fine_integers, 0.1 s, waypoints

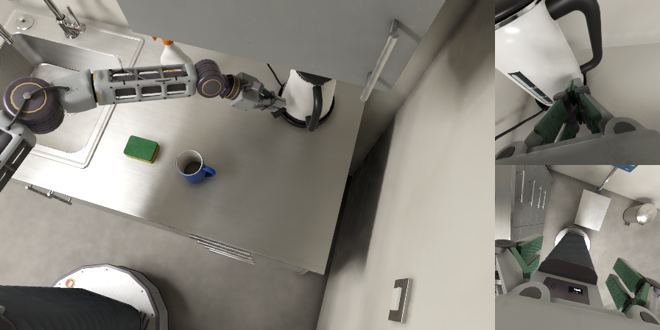R 352 24 1393, 0 0 -100, 0 -100 0, 112. L 563 888 1036, 72 23 -66, 32 -95 1, 0. Camera 688 384 2035, -14 29 -95, 95 30 -5
35159,2371,139320,31399,18,-34,11192,56307,88770,103565,-27168,-4536,-12399,0

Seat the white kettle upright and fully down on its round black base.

35149,2277,139339,31415,15,-12,11194,56488,89159,100763,-27171,-4455,-12486,0
